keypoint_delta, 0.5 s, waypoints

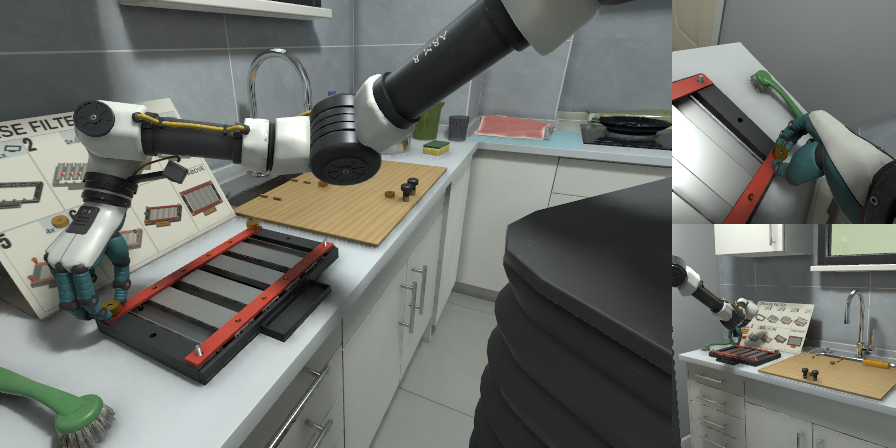R -322 315 426, 1 100 1, -29 1 -96, 19, tips 15 30 124, 24 64 125, 6 64 125, -10 40 66, -22 39 59. Base. Camera 359, -1 43 91, 100 2 0

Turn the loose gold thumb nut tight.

R501500501509500469492500526t502518494i498489497m499490496r500500494l502500495 B500500500
